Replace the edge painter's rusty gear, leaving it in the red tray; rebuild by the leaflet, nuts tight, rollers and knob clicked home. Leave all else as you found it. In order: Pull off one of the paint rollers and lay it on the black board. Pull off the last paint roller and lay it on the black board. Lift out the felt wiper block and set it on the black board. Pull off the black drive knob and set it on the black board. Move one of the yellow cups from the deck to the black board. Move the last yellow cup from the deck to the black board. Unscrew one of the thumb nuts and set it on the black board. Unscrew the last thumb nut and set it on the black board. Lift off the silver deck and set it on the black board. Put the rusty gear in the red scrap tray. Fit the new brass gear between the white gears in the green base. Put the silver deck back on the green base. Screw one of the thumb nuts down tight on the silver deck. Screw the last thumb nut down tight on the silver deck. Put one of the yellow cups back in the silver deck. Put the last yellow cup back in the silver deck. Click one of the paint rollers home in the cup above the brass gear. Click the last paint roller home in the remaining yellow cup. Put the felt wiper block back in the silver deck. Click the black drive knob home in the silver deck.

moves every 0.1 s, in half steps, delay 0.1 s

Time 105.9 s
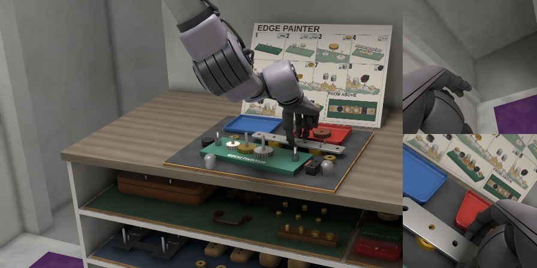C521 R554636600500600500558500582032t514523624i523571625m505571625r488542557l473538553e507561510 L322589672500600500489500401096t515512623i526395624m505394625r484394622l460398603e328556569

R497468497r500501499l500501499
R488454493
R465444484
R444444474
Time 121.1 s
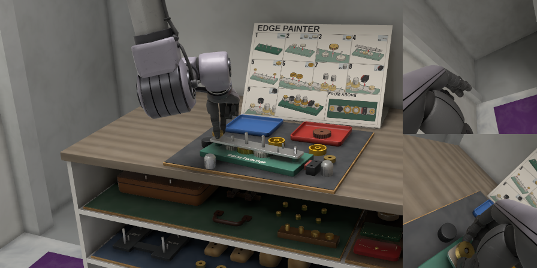C521 R504629603499600500532500595019t515529624i522565625m505561625r488543556l472540551e474570503 L322589672500600500489500401096t515512623i526395624m505394625r484394622l460398603e328556569

R498502499501548498500
R497504501501520498500t501500500i500501500m500501500
R492502516t501500500i500501500
R486502535t501498500i500503500m500502500
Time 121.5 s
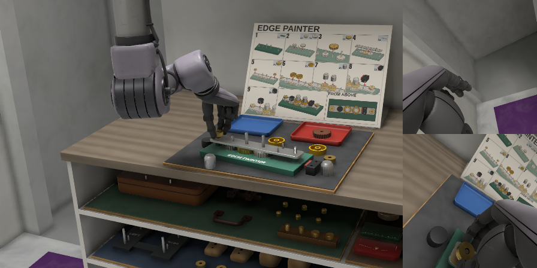C521 R504629603500600500558500581023t515527625i522566625m505563626r488543556l472540551e468571506 L323589672500600500489500401096t515512623i526395624m505394625r484394622l460398603e328556569

R500498549t501495499i501507500m500509499r500499503l500499502
R522498549t500495499m500510499r500497506l501498505
R542498529t499496499i500503500m500506500r500497507l501498506
R547500505r500498506l500499505
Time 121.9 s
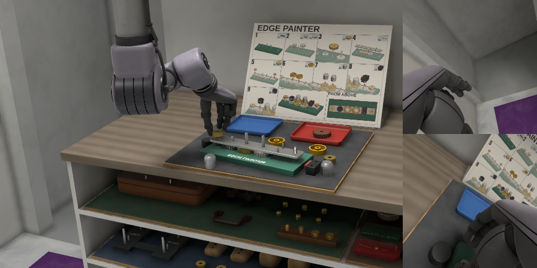C521 R505629613500600500558500581038t517519624i523572625m505572625r488541560l473538554e470571515 L322589672500600500489500401096t515512623i526395624m505394625r484394622l460398603e328556569

R540500479r500500504l500500504
R529502460t493500500
R504504452t493496501
R480506458t494494501r500500501
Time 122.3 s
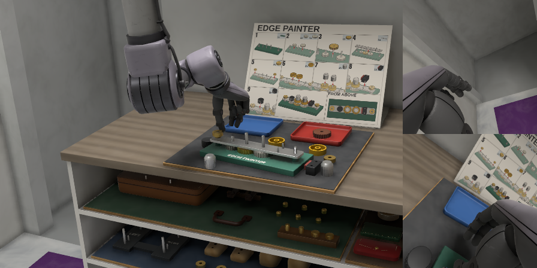C521 R512628611501600501558499581032t517525623i523572625m505572625r489540565l473538559e475571512 L323589673500600500489500401096t515512623i526395624m505394625r484394622l460398603e328556569

R464506475t497492501
R458504492t500492501
R462500515t503496501
R471500530t504499501
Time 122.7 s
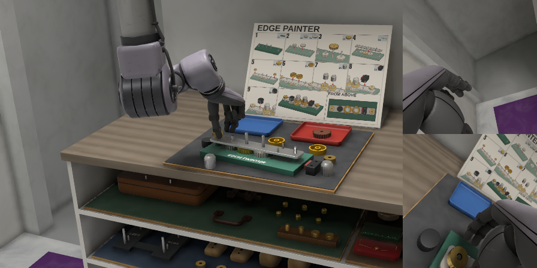C521 R505629605500600500558500581040t511517624i523572625m505572625r489540566l473538559e469571508 L322589672500600500489500401096t515512623i526395624m505394625r484394622l460398603e328556569

R496500539t503503500
R517498539t503505500
R538498523t501506500
R547500501
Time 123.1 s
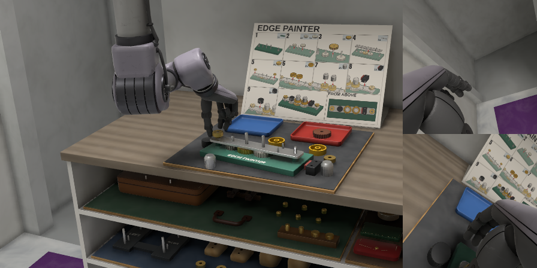C521 R505629613500600500558500581040t517517625i523572625m505572625r489540566l473538559e470571515 L322589672500600500489500401096t515512623i526395624m505394625r484394622l460398603e328556569

R541500477t497505499
R527502459t495502499
R501504453t495498500
R479504460t496495500
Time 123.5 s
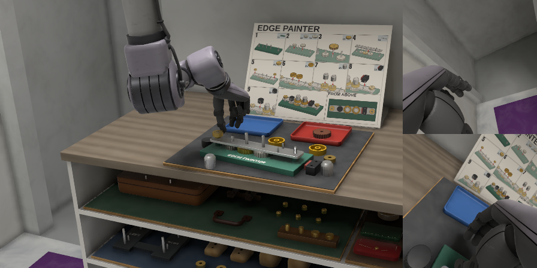C521 R512629610501600501558499581030t517527623i523572625m505572625r489540566l473538559e475571512 L323589672500600500489500401096t515512623i526395624m505394625r484394622l460398603e328556569

R466502478t498493501
R459502495t501492501
R460502515t503493501
R466500532t506497501
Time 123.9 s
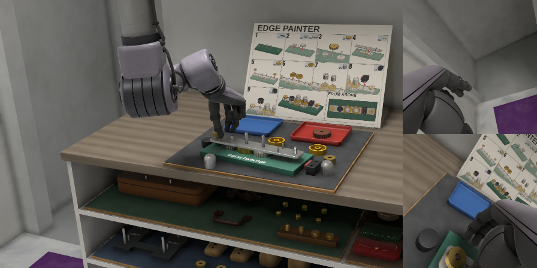C521 R507629605501600500558500582036t509521624i523572625m505572625r489540566l473538559e471571507 L323589672500600500489500401096t515512623i526395624m505394625r484394622l460398603e328556569

R492500542
R519498540t504503500
R537500521t501504500
R544500502
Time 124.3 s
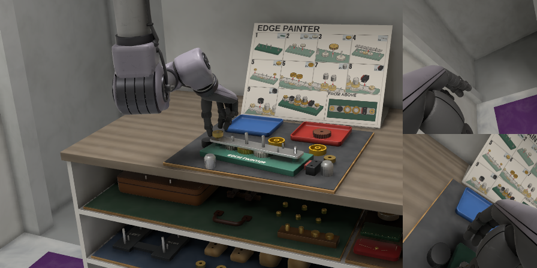C521 R505629613500600500558500581040t517517625i523572625m505572625r489540566l473538559e471571515 L322589672500600500489500401096t515512623i526395624m505394625r484394622l460398603e328556569

R538500478t496505499
R527502459t494502499
R502504451t494499500
R480504458t495495501
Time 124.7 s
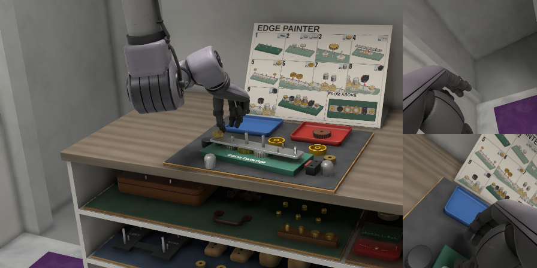C521 R512629610501600501558499581031t517526623i523572625m505572625r489540566l473538559e475571512 L323589672500600500489500401096t515512623i526395624m505394625r484394622l460398603e328556569

R466504476t497493501
R459504495t500491501
R458502514t503492501
R466500532t506496501
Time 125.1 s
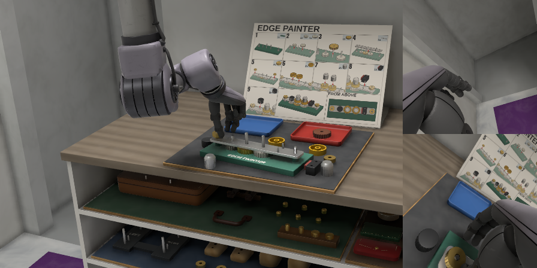C521 R506629605501600500558500581038t509519624i523572625m505572625r489540566l473538559e469571508 L323589672500600500489500401096t515512623i526395624m505394625r484394622l460398603e328556569

R490498541t506501501
R519498540t504503500
R537500521t501504500
R545500500t499506499
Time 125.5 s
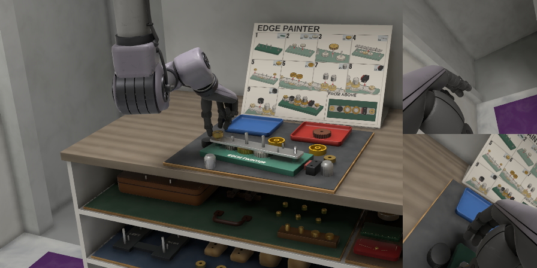C521 R505629613500600500558500581040t517517625i523572625m505572625r489540566l473538559e471571515 L322589672500600500489500401096t515512623i526395624m505394625r484394622l460398603e328556569

R539500477
R527502459t494502499
R506504457t494498500
R492504465t496496501
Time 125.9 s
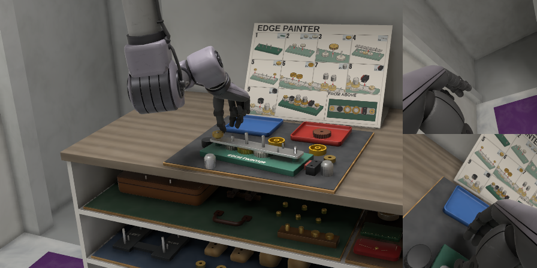C521 R512629609501600500558499581031t516526623i523572625m505572625r489540566l473538559e476571510 L323589672500600500489500401096t515512623i526395624m505394625r484394622l460398603e328556569

R490502475t498495501
R491502479t500495501
R475500488t501498500
R458500499t502500500
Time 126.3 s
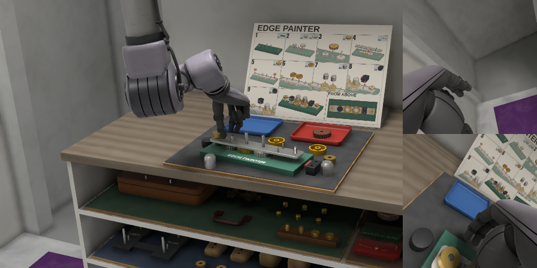C521 R510629604500600500558500581036t513521624i523572625m505572625r489540566l473538559e473570506 L322589672500600500489500401096t515512623i526395624m505394625r484394622l460398603e328556569

R464500505
R486500503
hold
hold
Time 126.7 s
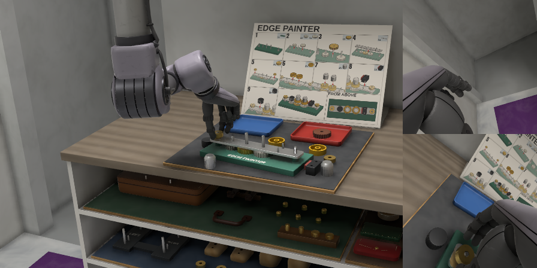C521 R505629604501600500558500581036t515521624i523572625m505572625r489540566l473538559e469571506 L322589672500600500489500401096t515512623i526395624m505394625r484394622l460398603e328556569

hold
hold
R493500519
R487500538
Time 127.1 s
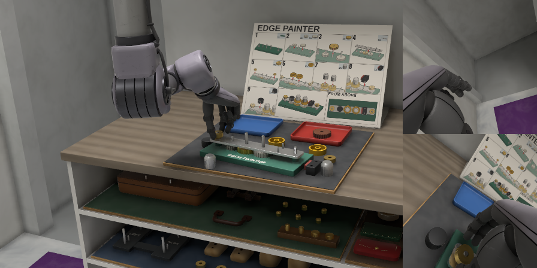C521 R505629604500600500558500581036t515521624i523572625m505572625r489540566l473538559e468571507 L322589672500600500489500401096t515512623i526395624m505394625r484394622l460398603e328556569

R497498546
R519498544t501503500
R538500523
R547498501t499504499
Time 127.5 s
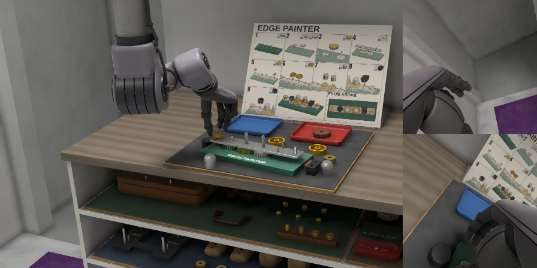C521 R505629613500600500558500581037t517520625i523572625m505572625r489540566l473538559e471571515 L322589672500600500489500401096t515512623i526395624m505394625r484394622l460398603e328556569

R537500476
R526502461t496500500
R507504460t497497501
R493504467t497495501
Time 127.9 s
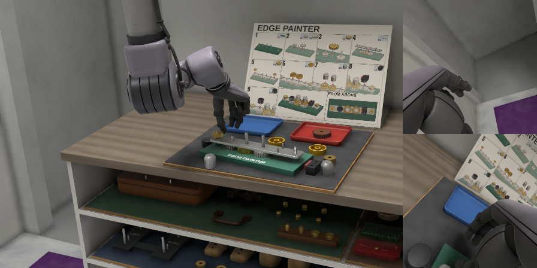C521 R512629610501600500558499581031t516527623i523572625m505572625r489540566l473538559e475571512 L323589672500600500489500401096t515512623i526395624m505394625r484394622l460398603e328556569

R491502473t499495501
R489502479t500494501
R475500488
R458500499500496500500t501499500
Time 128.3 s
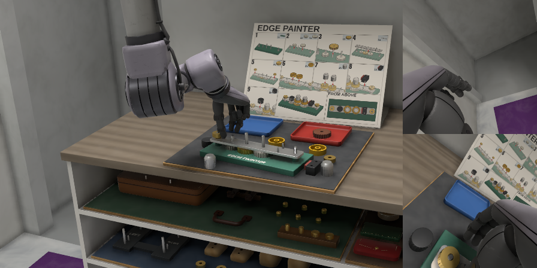C521 R510629604500600500558500581037t514521625i523572625m505572625r489540566l473538559e473571506 L322589672500600500489500401096t515512623i526395624m505394625r484394622l460398603e328556569

R463500501500470500500t501501499
R480500496500438500500
R500500494500412500500t501501500
R503500497499398502500
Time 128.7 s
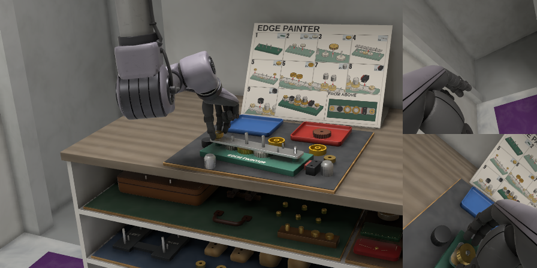C521 R503630604501600500540500592036t514521624i523572625m505572625r489540566l473538559e473570503 L322589672500600500489500401096t515512623i526395624m505394625r484394622l460398603e328556569

R502498501499390502500
R502498501501388503500
R502498501501384503500
R502498501501388503500
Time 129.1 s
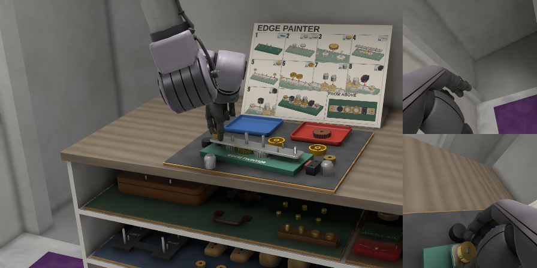C521 R504630603501600499466501594036t515521624i523572625m505572625r489540566l473538559e493567504 L322589672500600500489500401096t515512623i526395624m505394625r484394622l460398603e328556569

R501498503501388503500
R501498503499392502500t500502500i500499500m500498500
R502496501499406502500t500505500i500496500m500495500
R500496500499426502500t500505500m500495500
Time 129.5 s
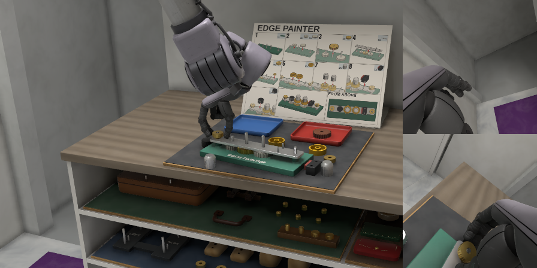C521 R504630603501600501409501542035t515522624i523572625m505572625r489540566l473538559e503564521 L322589672500600500489500401096t515512623i526395624m505394625r484394622l460398603e328556569

R500500500497460501500t500505500i500496500m500495500
R500500500497484501500t500504500i500496500m500495500
Rt500502500i500496500m500495500
R502500501500504500500t500499500i500496500m500495500
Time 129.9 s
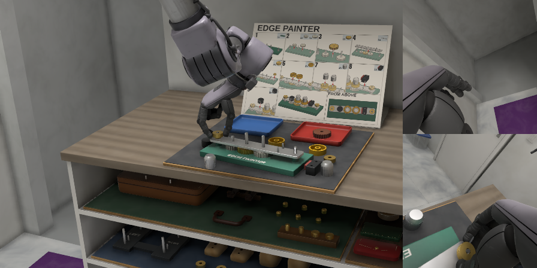C521 R504630603500600500400500509024t515527625i522567625m505565625r489540566l473538559e501563531 L322589672500600500489500401096t515512623i526395624m505394625r484394622l460398603e328556569

R502500501500532500500i500496500m500500499
R503500499498562499500t500505499i500499500m500498499
R503500497498590499500t501513497i500496499m500494498r500500498l500500498
R503500499500606500500t501520494i499492497m500490496r500500497
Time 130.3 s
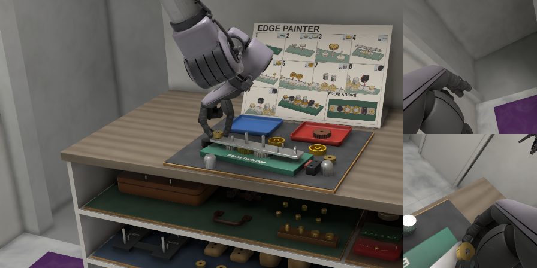C521 R504630603500600500405500530023t515527625i522565626m505565625r489540566l473538559e503563525 L322589672500600500489500401096t515512623i526395624m505394625r484394622l460398603e328556569

R501500498502614501500t502519494i499489496m500489496r500500497l500500497
R498500499503616499500t502519494i499488496r500500497
R498500499501614498500r500500497l500500498
R500500500501616498500t503519494r500500497l500500498
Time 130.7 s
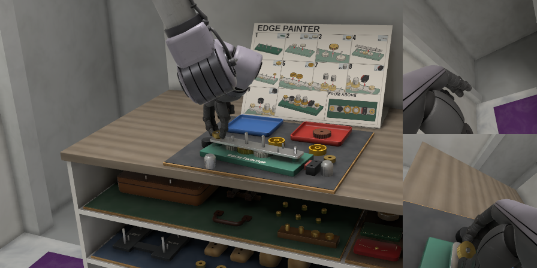C521 R504630603500600499462501593019t514530624i522565625m505563625r489540562l473538556e493567504 L322589672500600500489500401096t515512623i526395624m505394625r484394622l460398603e328556569

R500500500503614499500r500500497l500500498
R500500500501616498500
R500500500501614498500t503519494i499489497r500501497l500501498
R499500502499616497500
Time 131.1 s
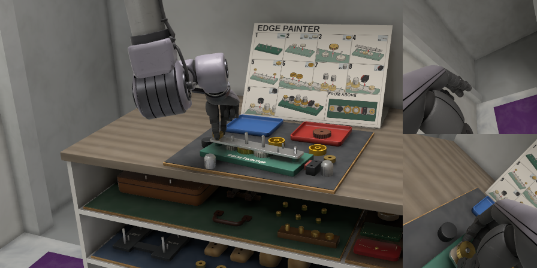C521 R504630603499600500531501595018t515530624i522565625m505562625r489540559l473538554e476570503 L322589672500600500489500401096t515512623i526395624m505394625r484394622l460398603e328556569

R499500502499616497500
R499500502499616497500r500501499l500501498
R499500502499616497500
R501500503499616497500
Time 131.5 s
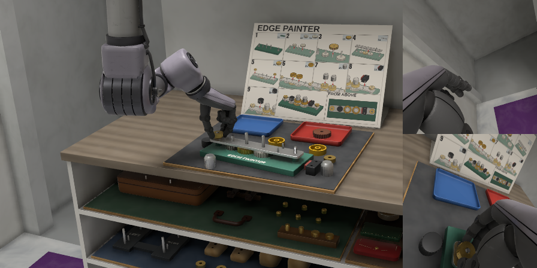C521 R504630603499600500594501534018t515530624i522564625m505562625r488542556l472539552e460571518 L322589672500600500489500401096t515512623i526395624m505394625r484394622l460398603e328556569

R502500501498616499500
R502500501498614499500
R502500501498614499500
R502498501496604499500
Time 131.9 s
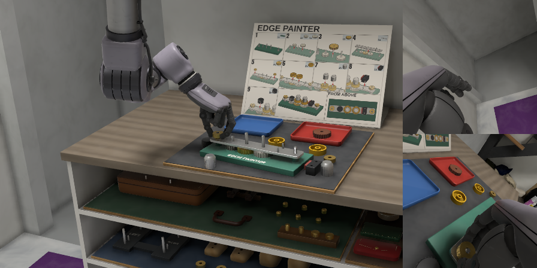C521 R504630603500600501589501454018t514530624i522564625m505562625r488542556l472540551e461568539 L322589672500600500489500401096t515512623i526395624m505394625r484394622l460398603e328556569

R502498501496586500500
R502498501497564501500
R503498499500534500500
R503498499498514499500t505520494r500501500l500501500
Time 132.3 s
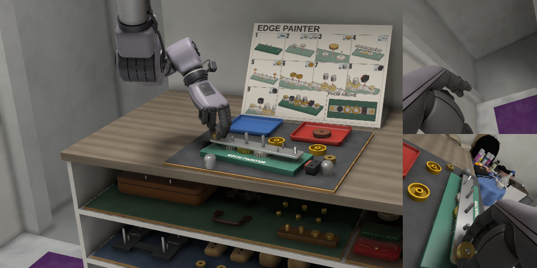C521 R504630603500600500552500415018t514530624i522564625m505562625r488542556l472540551e466565550 L322589672500600500489500401096t515512623i526395624m505394625r484394622l460398603e328556569

hold
hold
R502500501t503515496i499492498m500493497
R504502501t501505499i500497499m500498499
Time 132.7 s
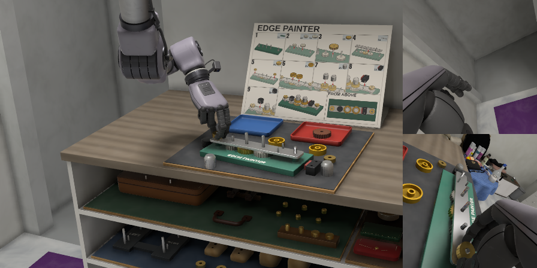C521 R504630603500600500550500414019t515529624i522564625m505562625r488543556l472541551e466564550 L322589672500600500489500401096t515512623i526395624m505394625r484394622l460398603e328556569

Rt499500500i500501500m500501500
R502500501t500499500
R503494499i500501500m500501500
R503488499t500499500i500501500m500501500
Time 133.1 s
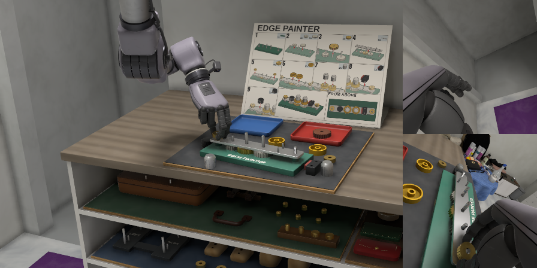C521 R504630603500600500550499413023t515527625i522566625m505564626r488543556l472541551e467564550 L322589672500600500489500401096t515512623i526395624m505394625r484394622l460398603e328556569

R502478501t500498500i500503500m500503500
R504470500502496501500t500500499i500501500m500501500r500499500
R521468491500480500500t500497500i500504500m500505500r500499502l500499502
R544470481500460500500t500494500i501507500m500508500r500499505l500499504
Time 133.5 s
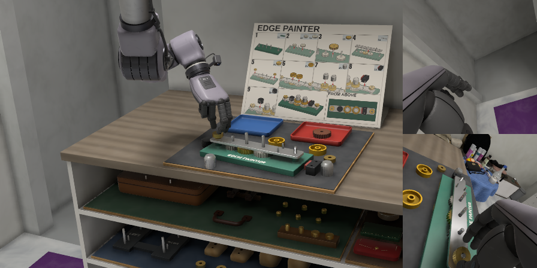C521 R506624603500600500555500416027t515525624i522568625m505566626r488542556l472540551e467566548 L322589672500600500489500401096t515512623i526395624m505394625r484394622l460398603e328556569

R574478469500440500500t500491500i501509500m500511500r500499505l500499504
R595484460500424500500m500507500r500499506l500499504
R606490453500416500500r500499505l500499504
R606496453500414500500r500499504l500499503
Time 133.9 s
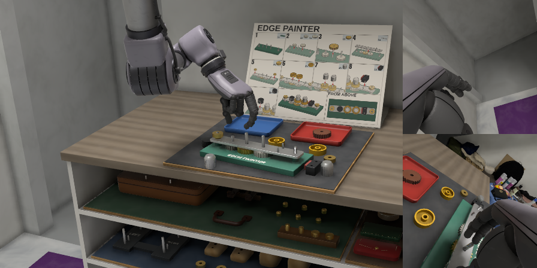C521 R523620595499600500588500452045t515517624i523577625m505576626r489541564l473539557e476570530 L322589672500600500489500401096t515512623i526395624m505394625r484394622l460398603e328556569

R608502454501414498500l500499502
R607504456503416499500
R610508455503414499500l500499501
R605512455502416501500
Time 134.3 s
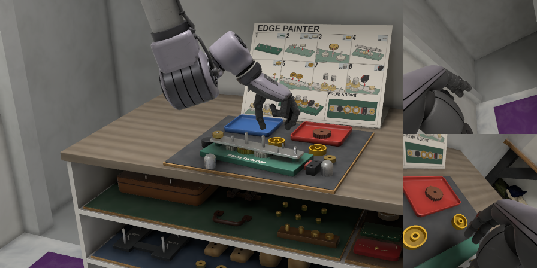C521 R542621587500600499600500504045t515516624i523577625m505577626r489540566l473538559e491568510 L322589672500600500489500401096t515512623i526395624m505394625r484394622l460398603e328556569

R603520456502416501500
R601526455502416501500
R587532463502418501500
R567536470502424501500
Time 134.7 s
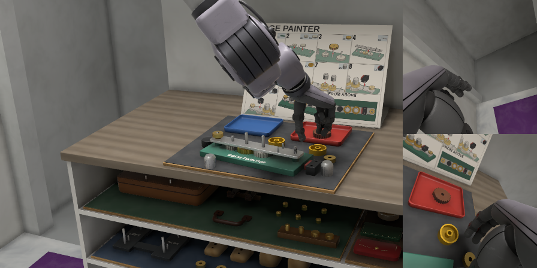C521 R563625578501600499580500560045t515516624i523577625m505577626r489540566l473537559e517551491 L323589672500600500489500401096t515512623i526395624m505394625r484394622l460398603e328556569

R543536482504438501500
R525530490504456501500
R511518498502476501500
hold
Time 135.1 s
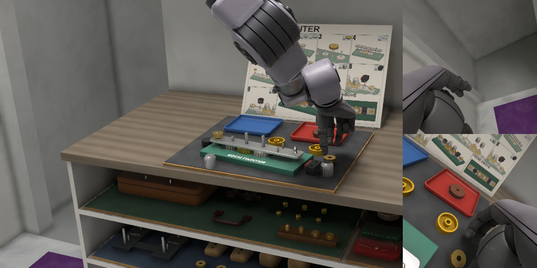C521 R571632575500600500549500587045t515516624i523577625m505577626r489540566l473537559e525544491 L322589672500600500489500401096t515512623i526395624m505394625r484394622l460398603e328556569

hold
hold
hold
R499514497t500502500i500498500m500498500
R498526495t500505500i500495500m500495500
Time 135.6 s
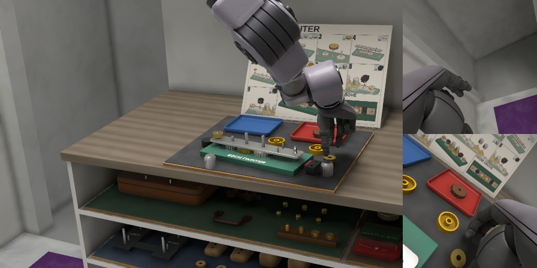C521 R571633575500600500548500588045t515517624i523577625m505576626r489540566l473537559e525545491 L323589672500600500489500401096t515512623i526395624m505394625r484394622l460398603e328556569

R497532497
R499528497t500504500i500495500m500495500
R500520500t500504500i500495500m500494500
Rt500504500i500495500m500494500
